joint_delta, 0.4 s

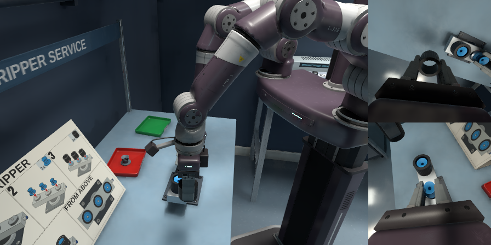R joints -6 34 56 83 129 44 7, 476 -27 115, 46 59 -66, 78 -63 -1, 26. L joints -6 41 24 77 0 38 167, 518 140 172, 0 0 -100, -33 -94 0, 48. Torso joints 869. Base. Camera 683 602 638, -27 -83 -49, -95 31 0

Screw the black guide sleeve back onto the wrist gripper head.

R496512502490508493495499 L500500499499500501500490 B500500500
